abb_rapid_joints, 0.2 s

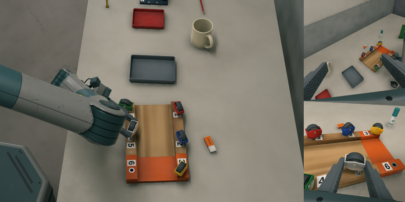R joints 66 48 -118 121 -164 110 145, 512 -421 74, 48 -68 -55, -81 -58 0, 46. L joints 74 28 -41 114 -97 77 9, 604 -12 538, 30 -78 -54, -93 -37 1, 128. Torso joints 834. Camera 52 -1121 1392, 36 46 -81, 81 -58 3
T_ROB_R: MoveAbsJ [66.1,47.5,-117.6,121.2,-164.2,110.1,144.6], vmax, fine, tool0;
T_ROB_R: g_MoveTo 46.0;
T_ROB_L: MoveAbsJ [74.1,28.5,-40.5,114.1,-96.9,77.0,9.5], vmax, fine, tool0;
T_ROB_L: g_MoveTo 128.0;
Set_torso [833.9];

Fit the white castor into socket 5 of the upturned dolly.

T_ROB_R: MoveAbsJ [66.0,47.0,-118.5,120.2,-164.2,109.4,145.4], vmax, fine, tool0;
T_ROB_R: g_MoveTo 36.1;
